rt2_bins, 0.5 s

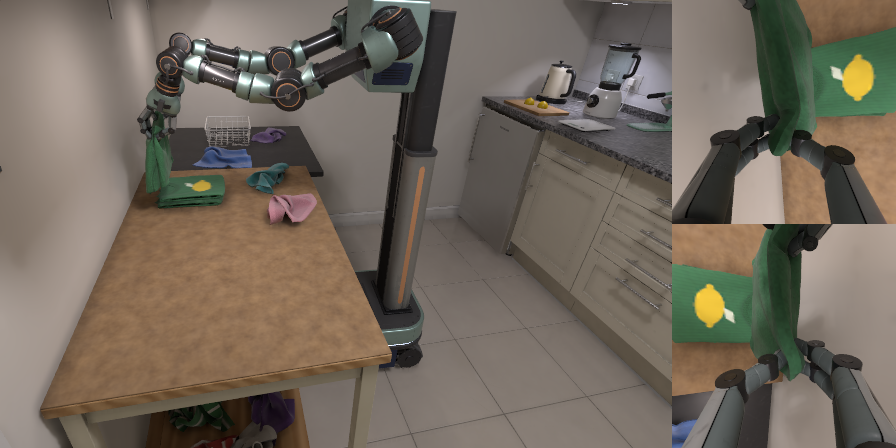R 755 -63 260, 35 27 -90, 89 19 41, 1, tips 0 -3 144, 12 15 148, -12 17 146. L 743 76 243, 37 -18 -91, -92 5 -38, 2, tips 0 5 144, 12 -12 148, -12 -16 145. Base. Camera 429 1305 632, -17 -85 -50, -98 17 5

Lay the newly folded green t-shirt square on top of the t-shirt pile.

0 101 126 112 129 135 126 255 128 128 128 128 128 128 128 128 128 103 126 112 126 134 124 255 128 128 128 128 128 128 128 128 128 128 128 128
